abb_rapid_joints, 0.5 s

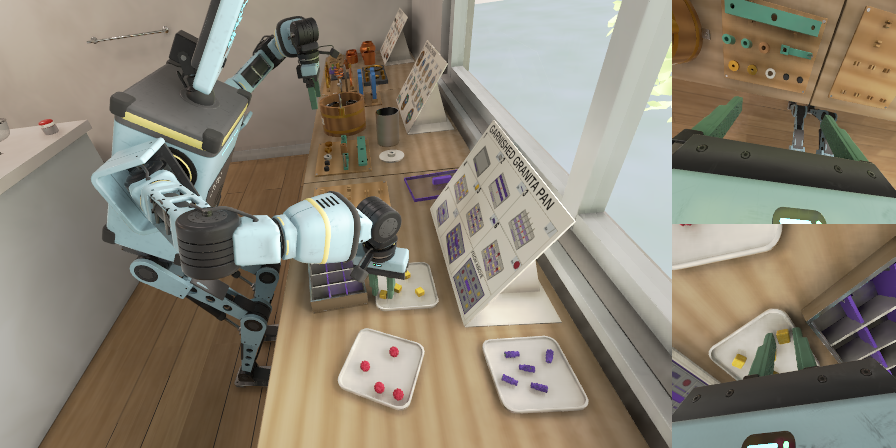R joints 133 53 -115 87 -82 74 -40, 567 -368 25, 0 1 -100, -95 31 0, 25. L joints 155 65 -94 121 -64 105 -121, 391 301 257, 1 0 -100, 0 -100 0, 110. Torso joints 339. Base. Camera 565 -932 659, -11 79 -60, 99 4 -13
T_ROB_R: MoveAbsJ [132.7,52.6,-114.7,86.6,-81.8,74.2,-40.4], vmax, fine, tool0;
T_ROB_R: g_MoveTo 25.0;
T_ROB_L: MoveAbsJ [155.2,64.7,-93.7,121.2,-63.9,104.8,-120.6], vmax, fine, tool0;
T_ROB_L: g_MoveTo 110.0;
Set_torso [339.2];
Set_base [0.0,0.0,0.0];

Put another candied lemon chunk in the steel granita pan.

T_ROB_R: g_MoveTo 17.5;
Set_base [0.0,-0.1,0.0];
